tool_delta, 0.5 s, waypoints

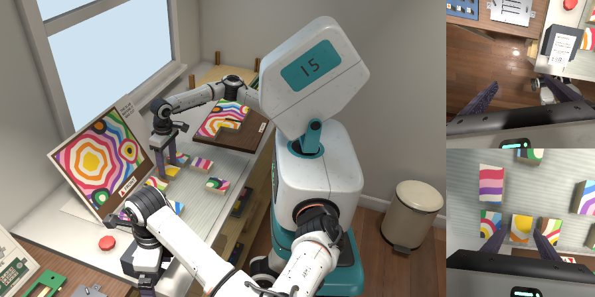R -208 895 1054, 0 100 0, -40 0 -92, 72. L -142 752 467, 0 100 0, 7 0 100, 128. Base. Camera 1805, 0 61 79, 100 -1 0

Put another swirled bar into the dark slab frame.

R500500522500500500460 L500500500 B500500500
